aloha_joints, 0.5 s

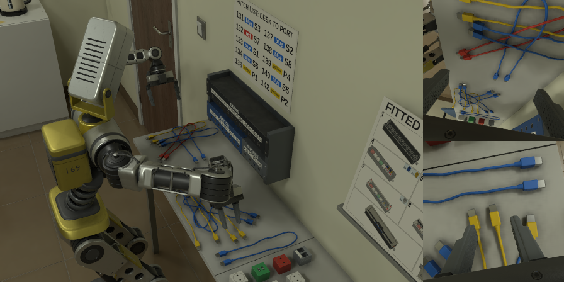R joints 98 49 -122 114 72 -88 -24, 386 -307 68, 1 -45 -89, -100 -3 0, 44. L joints 88 75 -87 82 121 -87 -85, 431 381 187, -1 -53 -85, 100 -2 1, 110. Torso joints 371. Base. Camera -208 -1341 1245, 37 73 -57, 89 -45 0
[1.530, 1.316, -1.523, 1.433, 2.117, -1.523, -1.491, 1.00, 1.707, 0.864, -2.135, 1.993, 1.254, -1.541, -0.426, 0.40, 0.371, 0.000, 0.000, 0.000]

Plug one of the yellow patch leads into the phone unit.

[1.529, 1.317, -1.523, 1.434, 2.117, -1.522, -1.491, 1.00, 1.607, 0.670, -2.233, 1.868, 1.185, -1.610, -0.347, 0.24, 0.372, 0.000, 0.000, 0.000]
